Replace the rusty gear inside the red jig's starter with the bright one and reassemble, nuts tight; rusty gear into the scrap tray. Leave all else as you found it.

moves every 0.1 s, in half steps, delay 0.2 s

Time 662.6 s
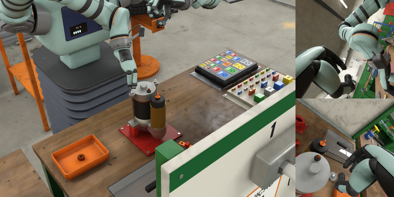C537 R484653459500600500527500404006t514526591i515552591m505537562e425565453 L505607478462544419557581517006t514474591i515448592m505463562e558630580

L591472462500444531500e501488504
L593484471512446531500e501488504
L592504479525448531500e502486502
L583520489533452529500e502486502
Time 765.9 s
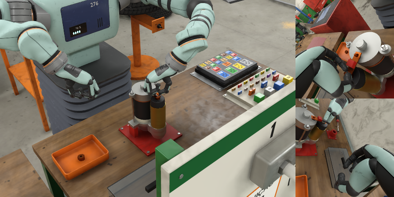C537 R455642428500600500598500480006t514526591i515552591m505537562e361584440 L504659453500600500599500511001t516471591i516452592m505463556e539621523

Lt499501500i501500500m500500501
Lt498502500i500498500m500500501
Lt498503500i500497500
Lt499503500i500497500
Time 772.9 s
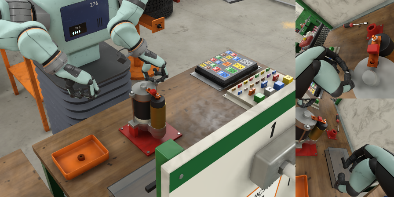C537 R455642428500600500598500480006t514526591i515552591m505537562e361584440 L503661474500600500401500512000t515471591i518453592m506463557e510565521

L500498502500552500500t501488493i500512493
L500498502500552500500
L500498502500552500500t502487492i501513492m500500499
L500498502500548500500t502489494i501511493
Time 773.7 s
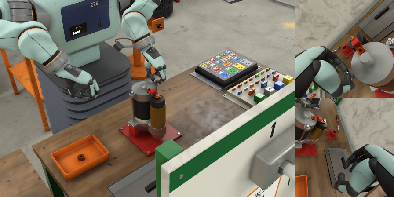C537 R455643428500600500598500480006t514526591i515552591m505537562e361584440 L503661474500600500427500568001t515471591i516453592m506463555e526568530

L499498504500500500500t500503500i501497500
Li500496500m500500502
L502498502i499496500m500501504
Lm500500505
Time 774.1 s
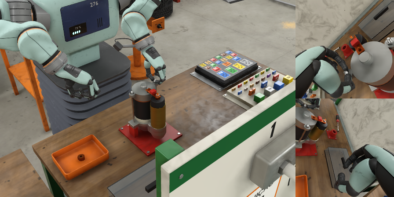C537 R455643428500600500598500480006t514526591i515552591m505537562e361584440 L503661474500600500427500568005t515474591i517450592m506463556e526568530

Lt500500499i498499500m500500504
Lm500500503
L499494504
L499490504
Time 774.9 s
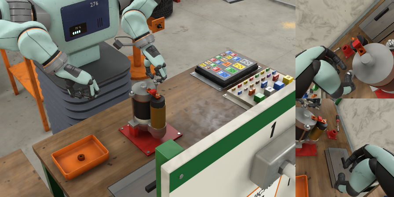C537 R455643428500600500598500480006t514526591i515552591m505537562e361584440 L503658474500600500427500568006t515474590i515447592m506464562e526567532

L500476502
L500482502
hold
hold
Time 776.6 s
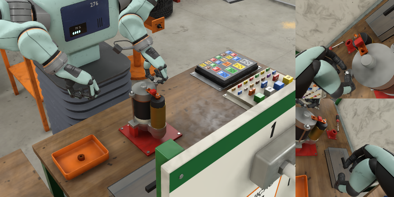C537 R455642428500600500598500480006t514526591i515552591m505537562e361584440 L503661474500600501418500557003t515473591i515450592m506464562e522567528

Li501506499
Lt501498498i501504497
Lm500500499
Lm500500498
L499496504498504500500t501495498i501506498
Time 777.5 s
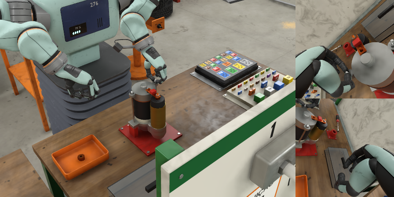C537 R455643428500600500598500480006t514526591i515552591m505537562e361584440 L503661474501600500431500572001t515472591i515453593m506464559e527569531

L497500504500564500500t500491495i502509495
L497500504500560500500t500493496i501507496
L497498504500538500500t500498499i500503499
L497498504500514500500t500501500i500499500m500500501
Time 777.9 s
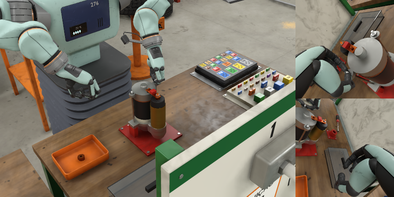C537 R456643428500600500598500480006t514526591i515552591m505537562e361584440 L503661474500600500471500596001t515471591i515453593m506464558e539575541

Lt500502500
Lt500503500i500498500
Lt500504500i499497500
Li499497500
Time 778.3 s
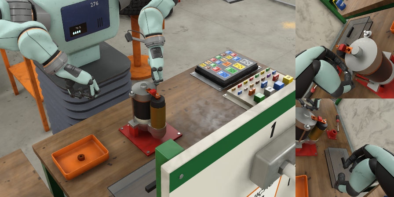C537 R455642428500600500598500480006t514526591i515552591m505537562e361584440 L503661474500600500477500597002t515473591i515451593m506464558e540576542

Lt500501500i500496499m500500502
Lt500499500i500498499m500500503
L499494504
L499490504
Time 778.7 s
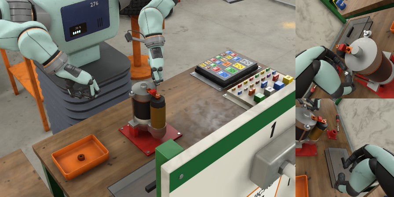C537 R455643428500600500598500480006t514526591i515552591m505537562e361584440 L503661474500600500477500597006t515475591i515448592m506464560e540576542

L500484502m500500501
L500476502
L501472504
L501470504
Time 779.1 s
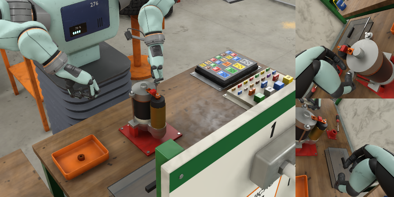C537 R455642428500600500598500480006t514526591i515552591m505537562e361584440 L503658474500600500477500597006t515474591i515447592m506464562e540574543

L500476502
L500482502t499500500
hold
hold
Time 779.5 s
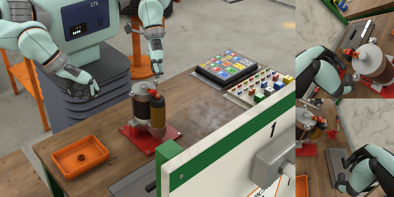C537 R455642428500600500598500480006t514526591i515552591m505537562e361584440 L503653474500600500477500597006t515474591i515447592m506464562e539571546

hold
Rt500494500i499506500 L509494508500502500500
Rt499489500i498511500 L520490514500504500500
Rt499488501i498512500 L536484525500508500500
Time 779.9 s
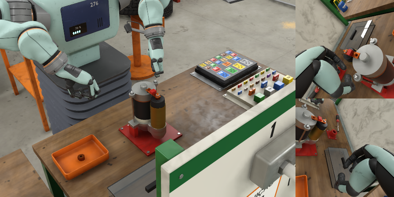C537 R455643428500600500598500480007t514525591i515553591m505537562e361584440 L504653474500600500477500597005t514474591i515447592m506464562e539570547

Rt499491501 L554480537500510500500t500503500i500497500
Rt499496500 L571478546500514500500t500508500i499491499
Rt500498499 L580476550500516500500t499512501i498487500
Ri500501500 L584474553500516500500
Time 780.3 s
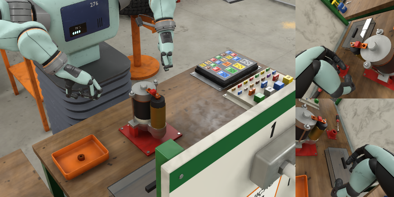C537 R455643428500600500598500480025t513514592i513565592m505537562e361584440 L515649481500600500485500599009t514476591i515445592m506464562e545572562

L582474550500518500500t499507500i499494500
L573478544500516498500
L560480538500514498500e501516557
L543484529502510498500
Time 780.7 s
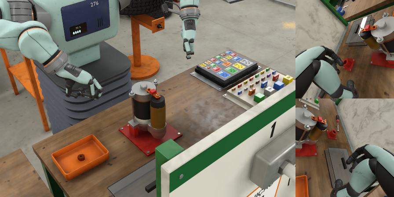C537 R456642428500600500598500480026t514513591i513566592m505537562e361584440 L533644491500600499497501600025t513486591i513434592m506464562e549577583

L527490517502506498500
L511494508
hold
L498498502500500500500
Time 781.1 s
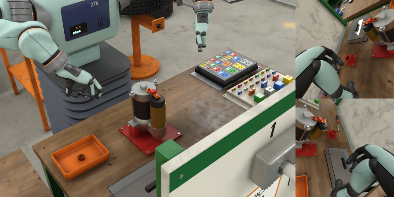C537 R456642428500600500598500480026t514513591i513566592m505537562e361584440 L540642496500600500502500600025t513487591i513434591m506464562e549579589

hold
hold
hold
hold
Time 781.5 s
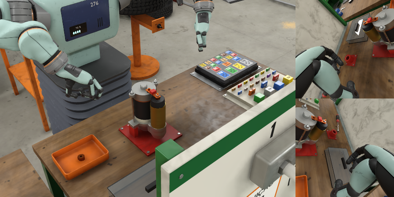C537 R456642428500600500598500480026t514513591i513566592m505537562e361584440 L539643496500600500502500600025t513487591i513434591m506464562e549579589

hold
hold
hold
hold
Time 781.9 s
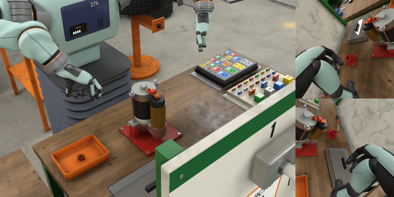C537 R456642428500600500598500480026t514513591i513566592m505537562e361584440 L539643495500600500502500600025t513487591i513434591m506464562e549579589

done
